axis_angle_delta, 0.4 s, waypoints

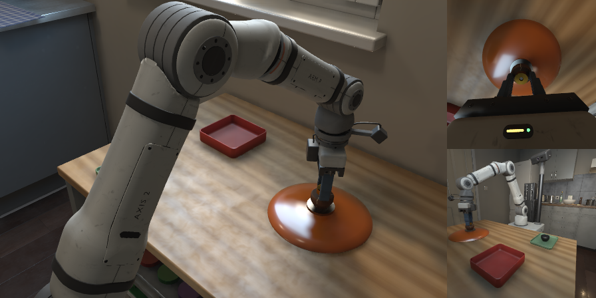R 599 -55 837, 1 0 -100, -79 -61 -1, 35. Base. Camera -74 -399 1404, 61 58 -54, 69 -73 0

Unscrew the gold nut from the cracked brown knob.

position: 0.0 0.0 0.0; rotation: 0.01 0.01 -1.00 54.0
base: 0.0 0.0 0.0
